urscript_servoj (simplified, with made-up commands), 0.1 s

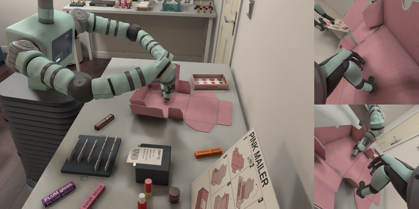R joints 82 40 -46 60 124 -88 -32, 645 -111 127, 12 2 -99, 7 100 3, 28, tips 13 11 91, 13 67 91, 5 36 62. L joints 77 40 -69 74 110 -56 -16, 593 50 1, 1 -1 -100, -32 95 -1, 29, tips 14 -11 90, 13 -68 91, 5 -37 62. Torso joints 184. Base. Camera 771 -1044 726, -16 81 -56, 98 20 1
right: servoj([1.4253, 0.6955, -0.8030, 1.0423, 2.1616, -1.5360, -0.5655])
right: rq_move(165)
right: set_thumb([0.013, 0.011, 0.091])
right: set_index([0.013, 0.067, 0.091])
right: set_middle([0.005, 0.036, 0.062])
left: servoj([1.3521, 0.7009, -1.1995, 1.2856, 1.9200, -0.9730, -0.2798])
left: rq_move(163)
left: set_thumb([0.014, -0.011, 0.090])
left: set_index([0.013, -0.068, 0.091])
left: set_middle([0.005, -0.037, 0.062])
set_torso([0.184])
set_base([0.000, 0.000, 0.0000])

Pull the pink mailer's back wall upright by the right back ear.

right: servoj([1.4550, 0.6486, -0.8101, 0.9525, 2.1332, -1.5430, -0.6198])
right: set_index([0.014, 0.068, 0.091])
left: servoj([1.3345, 0.6885, -1.2044, 1.2676, 1.9107, -0.9603, -0.2935])
left: rq_move(144)
left: set_thumb([0.017, -0.007, 0.090])
left: set_index([0.011, -0.073, 0.093])
left: set_middle([0.005, -0.037, 0.063])
set_torso([0.183])
set_base([0.000, 0.000, 0.0002])
